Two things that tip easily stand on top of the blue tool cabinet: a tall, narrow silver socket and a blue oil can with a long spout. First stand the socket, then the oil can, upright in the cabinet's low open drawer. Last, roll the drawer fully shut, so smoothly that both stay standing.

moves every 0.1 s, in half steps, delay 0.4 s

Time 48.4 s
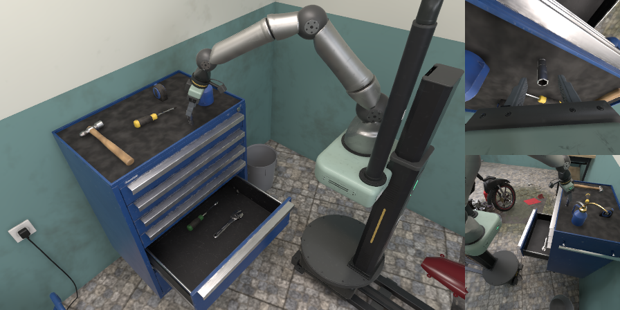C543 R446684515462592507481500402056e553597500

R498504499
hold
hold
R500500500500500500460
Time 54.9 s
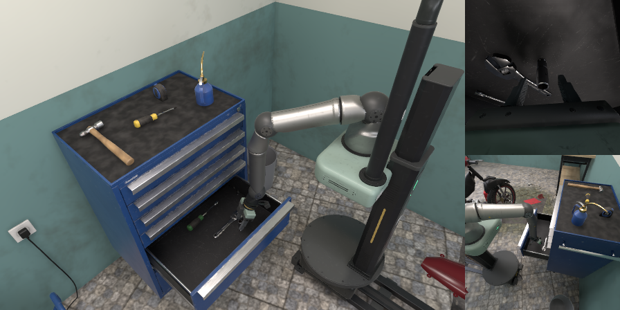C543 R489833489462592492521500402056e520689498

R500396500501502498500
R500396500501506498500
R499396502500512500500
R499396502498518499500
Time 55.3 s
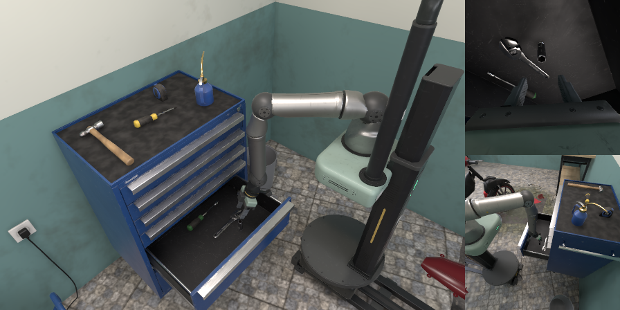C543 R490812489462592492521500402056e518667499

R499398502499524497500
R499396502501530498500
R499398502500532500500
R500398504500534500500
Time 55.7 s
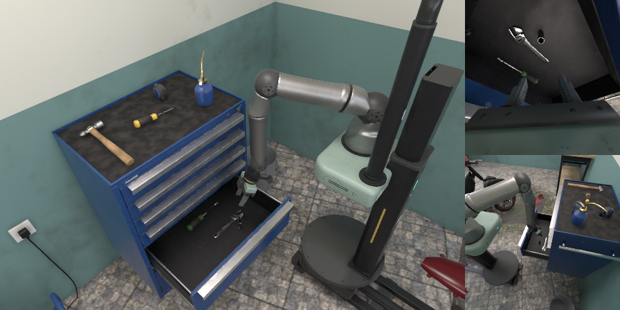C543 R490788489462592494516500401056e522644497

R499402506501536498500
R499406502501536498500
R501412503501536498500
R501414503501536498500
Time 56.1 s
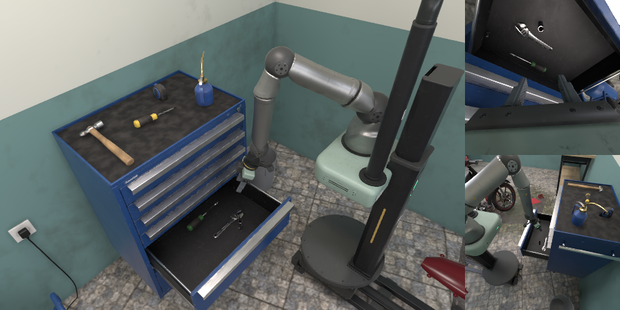C543 R490765490462592502495500400056e531622490

R498416504500534500500
R498418504500534500500
R497418505499536497500
R497418505501536498500
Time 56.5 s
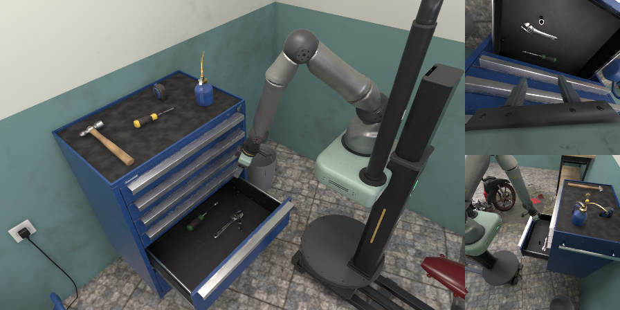C543 R491743491465593512467500405056e544605476

R496418509501536498500
R493418510501536498500
R491420514501536498500
R491420515502536501500
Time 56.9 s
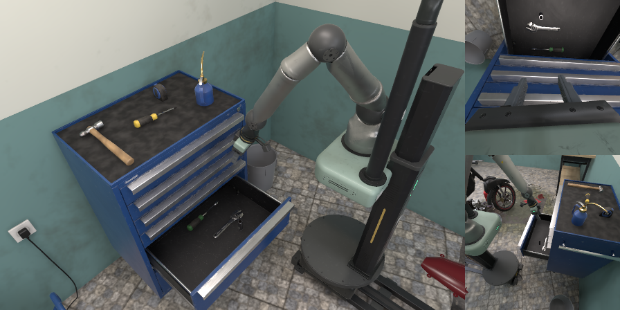C543 R491725492470593520443499418056e558597459

R486420520503534499500
R483418523501534498500
R478418527500536500500
R474420532500536500500
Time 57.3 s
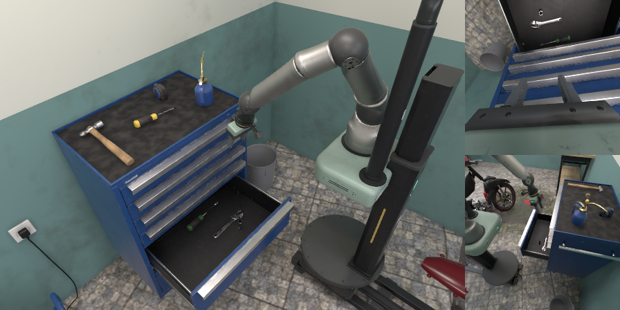C543 R490706494477594527423499437056e568595448

R466422539501536498500
R458422547501534498500
R453428553500532500500
R447438561498532499500
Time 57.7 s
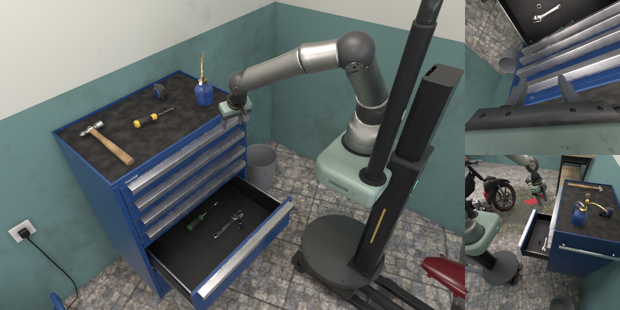C543 R486688499485594532408499460056e570596444

R440452567498528499500
R434464571500524500500
R436472570499516502500
R438484566499506502500
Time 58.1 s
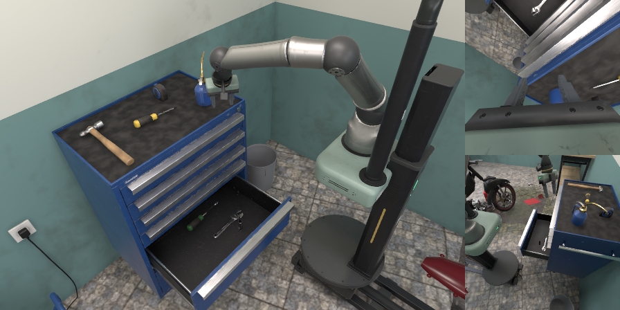C543 R477670508495594534401500486056e560601448

R449492553
R462498538
R479500521
hold
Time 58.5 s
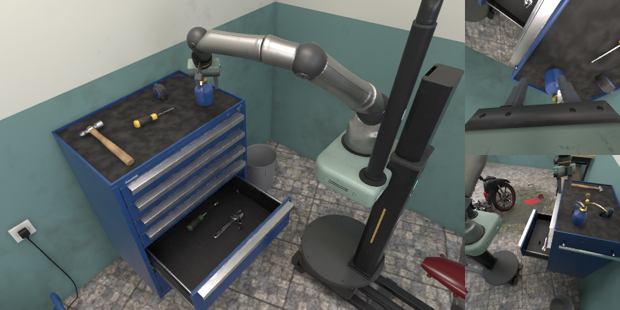C543 R464661524502594534400500504056e543610462

hold
R500498500
hold
R500500500
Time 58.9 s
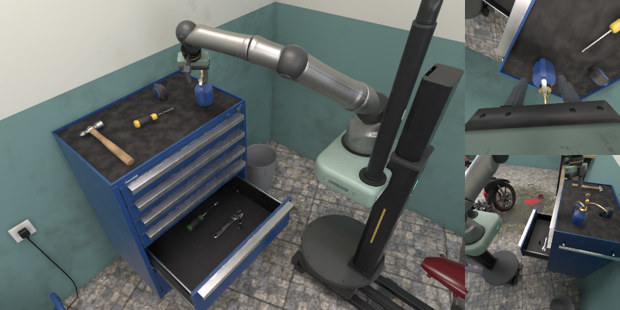C543 R455660533502594534400500505056e535616474

R501510503
R500524509e492512494
R499544517500502500500
R500562524
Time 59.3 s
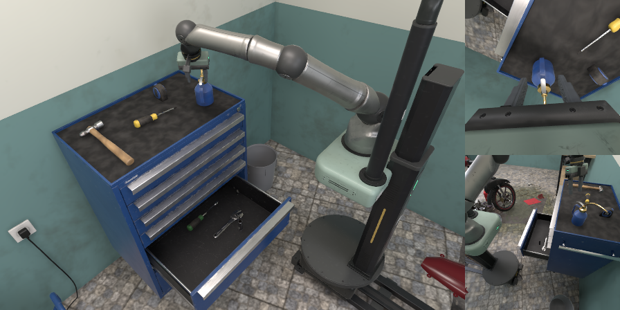C543 R455660533501594534400500505056e535616474

R502572529
R502574529
R502562525
R502548519
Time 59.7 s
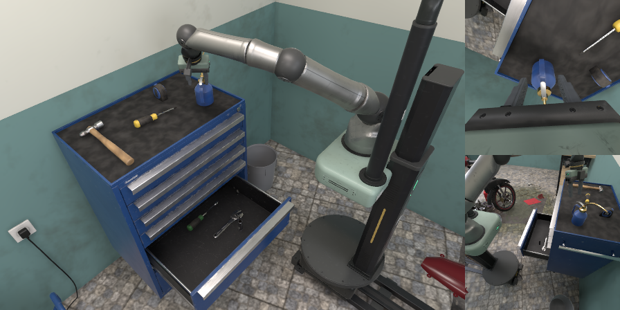C543 R455665535502594534400500505056e534618473

R500534513
R499526511
R501518507
hold
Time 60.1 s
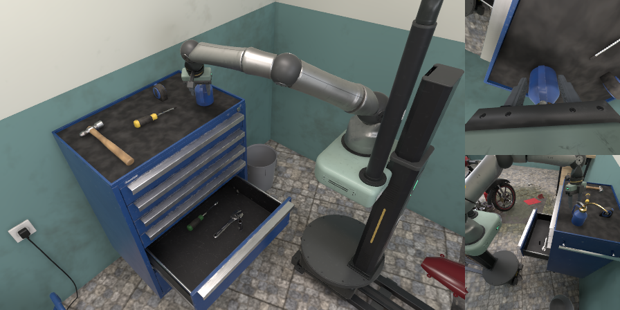C543 R455681541502594534400500505056e531622474

hold
hold
hold
R500500500500500500460
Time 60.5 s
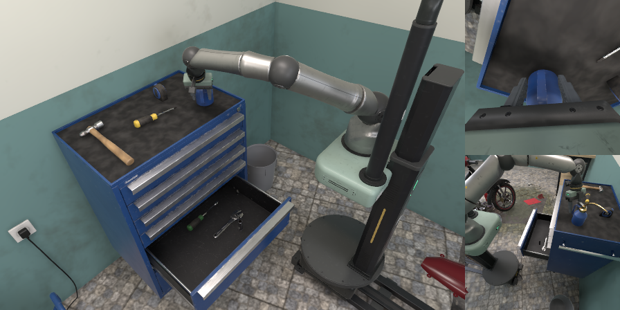C543 R455687543502594534400500506056e530624474

R500500500500500500460
R500500500500500500460
R500500500500500500482
hold
hold
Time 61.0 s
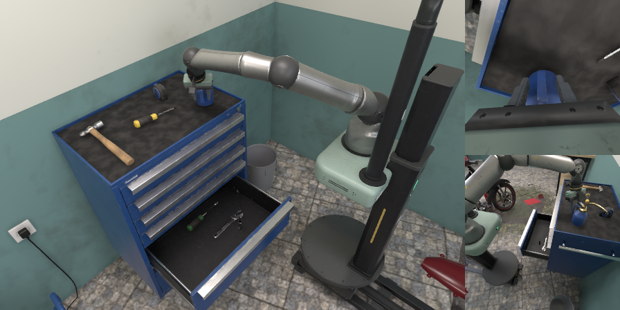C543 R455687543502594534400500505033e530624474

R503476495
R508450488
R516422475
R524408458503496499500e534456465
R535422439503474499500e555440444
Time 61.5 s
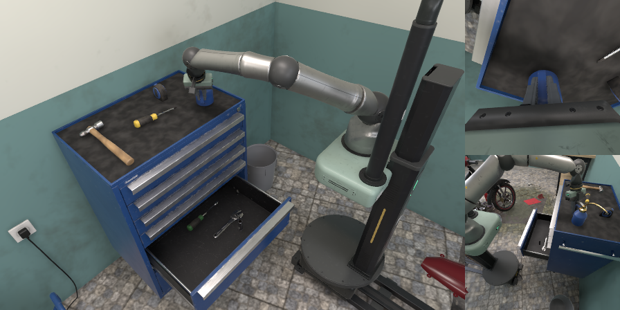C543 R455687543502594534400500505014e530624474

R542450425502450501500
R543476423502442501500
R538494429501442498500
R532506436501440498500
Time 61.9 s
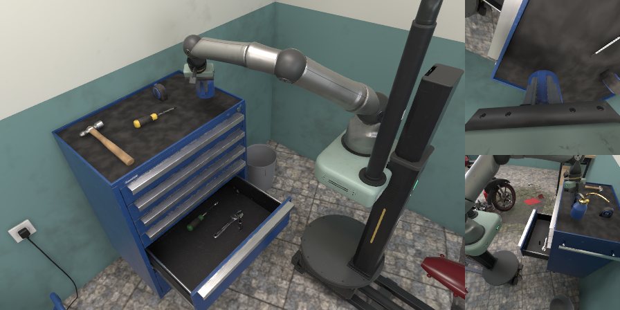C543 R459672538501594533400500504014e535617471

R531508439502440501500
R531512439502440501500
R527516442501440498500e560458513
R526518446501440498500
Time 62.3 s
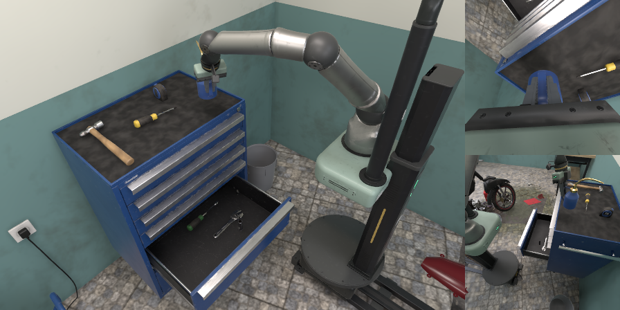C543 R468666521487594531407499463014e554600459

R524522445500440500500
R524526449501442503500
R523530451501442503500
R521536450500440500500
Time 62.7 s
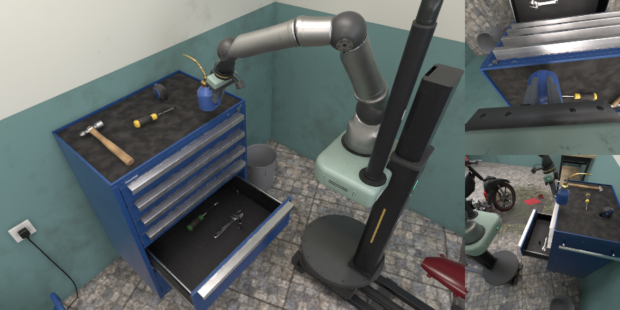C543 R474669508474594522435500424014e569589461

R519540454500440500500
R519546456500440500500
R519552456499440502500
R516560457499440502500e475508515
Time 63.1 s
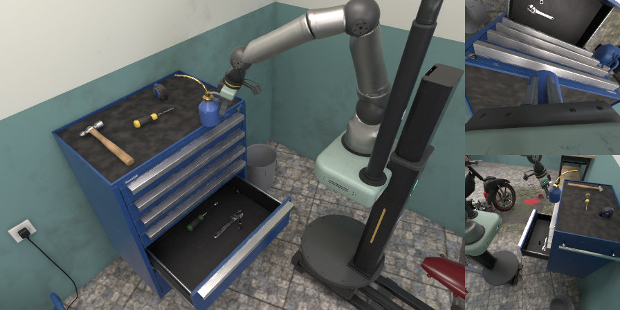C543 R480676496467594508476500403014e578583469

R514568460501442503500
R512584461502444501500
R511598463500450500500
R506610468497470501500
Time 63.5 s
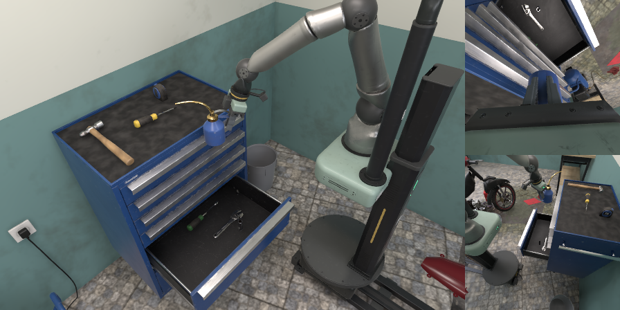C543 R484687486467594492523499403014e577582475

R503616475499490502500e425548513
R498618481e421558518
R493620486e418568534
R491620491e418576557
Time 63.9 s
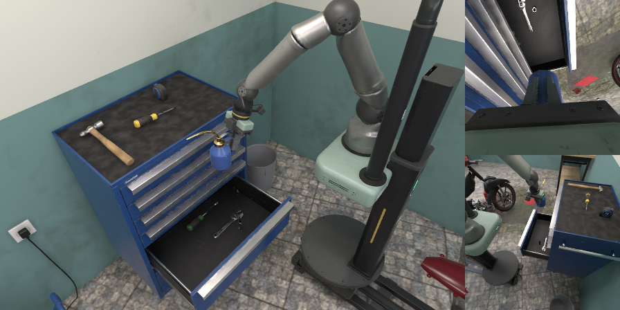C543 R486705477474594479562500421014e566587478

R491620491e420588575
R489620490
R489620490
R489618490
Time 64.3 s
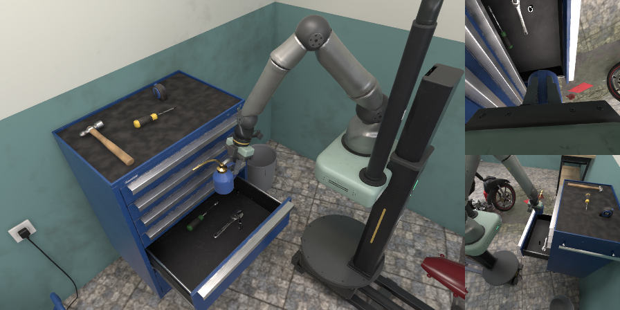C543 R486732472474594478565500424014e548600482

R489618490
R487618490e467642575
R489622490
R491622491
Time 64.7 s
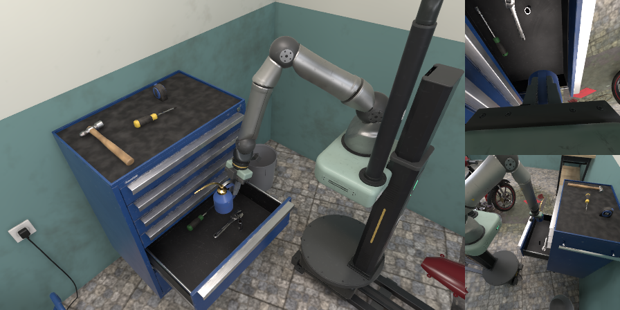C543 R484760470475594479565500424014e532622499

R493622492
R495624496
R497622496e505628503
R499616497e512618497
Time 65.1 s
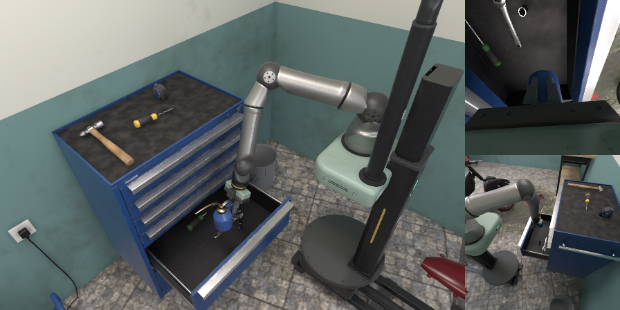C543 R482787468475594478565500424014e523651513

R500606500e512610484
R500582500e512584484
R500554500e511556490
R500532500
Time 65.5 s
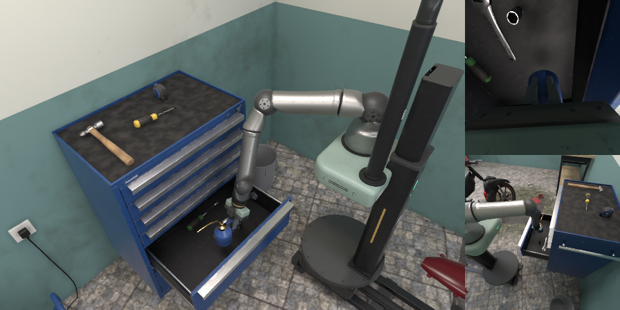C543 R481814466475594478565500424014e521678512

R500520500
R500508500
hold
hold
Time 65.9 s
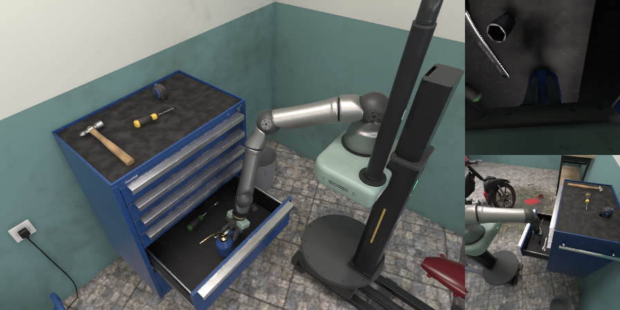C543 R480833466474594478565500424014e523696507

hold
R500502500500500500540
R500502500500500500540
R500502500500500500531
